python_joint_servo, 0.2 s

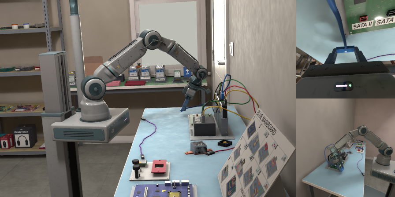R joints -33 50 3 81 13 71 25, 457 348 55, -43 0 -90, 7 -100 -3, 56. Torso joints 539. Base. Camera 811 -1696 571, -26 94 -22, 97 25 -5
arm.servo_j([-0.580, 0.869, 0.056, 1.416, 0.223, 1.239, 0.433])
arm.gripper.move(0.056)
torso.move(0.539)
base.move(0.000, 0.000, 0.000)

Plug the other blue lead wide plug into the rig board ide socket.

arm.servo_j([-0.561, 0.683, 0.020, 1.701, 0.157, 0.913, 0.345])
arm.gripper.move(0.046)
